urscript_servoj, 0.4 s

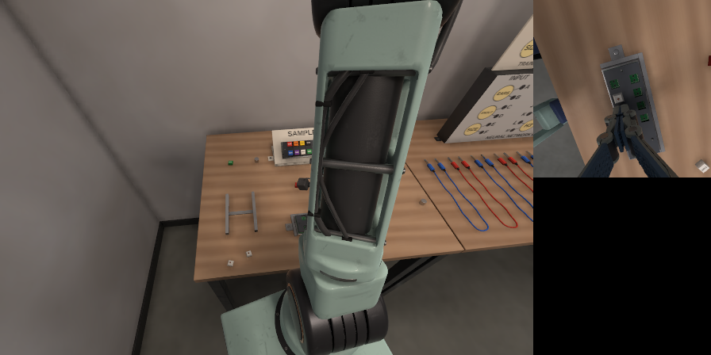R joints 8 18 -30 144 25 22 -136, 259 -166 49, 0 0 -100, 97 -24 0, 0. Torso joints 313. Base. Camera -8 109 665, 61 -22 -77, -34 -94 0
servoj([0.1406, 0.3092, -0.5250, 2.5170, 0.4342, 0.3870, -2.3795])
rq_move(255)
set_torso([0.313])
set_base([0.000, 0.000, 0.0000])

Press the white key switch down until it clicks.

servoj([0.1293, 0.3191, -0.5783, 2.3500, 0.3460, 0.5507, -2.3120])
rq_move(189)
